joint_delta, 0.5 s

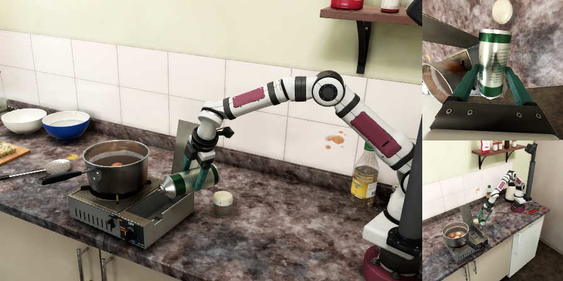R joints -32 43 71 -39 58 -48, 521 234 180, 42 -11 -90, -88 21 -43, 63. Camera -309 1016 774, 64 -66 -39, -71 -70 2

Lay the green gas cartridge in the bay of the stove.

R546608323616468210490
